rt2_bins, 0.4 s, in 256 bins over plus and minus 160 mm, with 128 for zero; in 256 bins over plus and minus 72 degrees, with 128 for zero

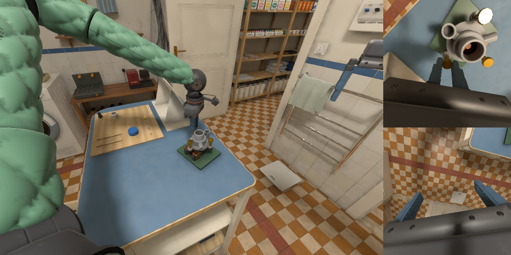R 598 -189 1215, 0 0 -100, 24 97 0, 110. L 650 273 972, 0 0 -100, -100 -3 0, 20. Base. Head 26 36. Camera 141 39 1372, 73 35 -59, 44 -90 0

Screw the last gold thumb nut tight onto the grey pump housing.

0 128 128 128 128 128 128 0 128 128 123 128 128 128 227 128 128 128 128 128
